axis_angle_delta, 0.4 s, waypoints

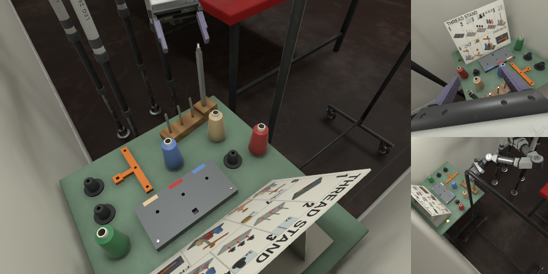R 707 -165 1062, 74 -42 -52, -50 -87 0, 92. Base. Camera 1125 -518 1379, -46 42 -79, 73 68 -7

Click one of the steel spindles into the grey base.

position: -1.8 -1.4 -2.6; rotation: 0.55 -0.51 0.65 3.9; gripper: 3.3
base: 0.0 0.0 0.1
